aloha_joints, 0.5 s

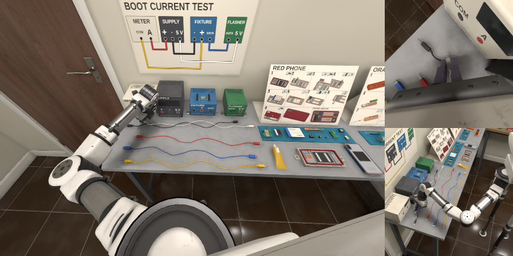R joints -53 76 85 96 -50 -95 -86, 838 111 35, 31 32 -90, 72 -69 0, 11. Torso joints 627. Camera 246 -18 596, 64 -15 -76, -24 -97 0
[-0.917, 1.327, 1.482, 1.679, -0.879, -1.657, -1.497, 0.10, 0.627]

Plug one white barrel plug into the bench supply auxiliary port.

[-1.034, 1.372, 1.471, 1.944, -0.982, -1.616, -1.272, 0.00, 0.627]
